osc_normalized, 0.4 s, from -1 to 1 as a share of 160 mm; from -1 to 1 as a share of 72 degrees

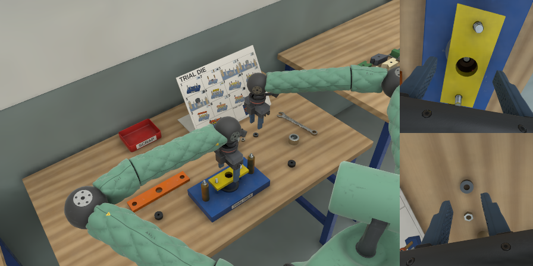R 822 -182 75, 1 0 -100, -98 -18 -1, 40. L 605 67 112, 0 0 -100, -98 -18 0, 78. Base. Camera -199 480 1147, 68 -27 -68, -42 -91 -7

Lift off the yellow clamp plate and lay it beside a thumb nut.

[-0.001, 0.001, 0.129, 0.000, 0.000, 0.000, 0.28, 0.000, 0.003, -0.095, 0.000, 0.000, 0.000, -0.41, 0.000, 0.000, 0.000]
